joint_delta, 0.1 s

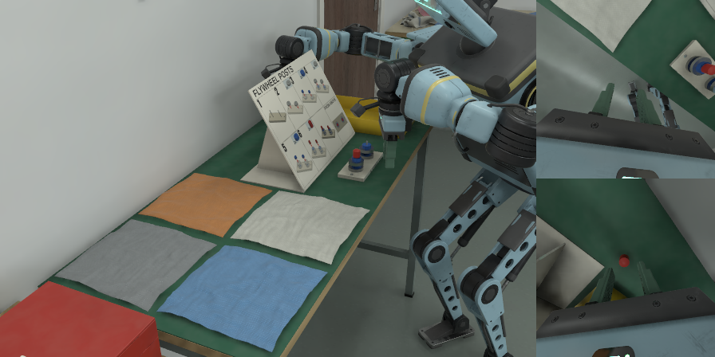R joints 119 86 -78 106 91 -97 13, 430 -510 52, -1 0 -100, 11 -99 0, 41. L joints 132 29 -81 108 -79 99 -128, 465 96 124, 1 -1 -100, -47 -88 1, 40. Torso joints 291. Base. Camera 1220 1117 721, -35 -82 -46, -91 41 -4

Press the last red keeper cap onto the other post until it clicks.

R487495494498493518502495 L500500500499500500500500 B500500500
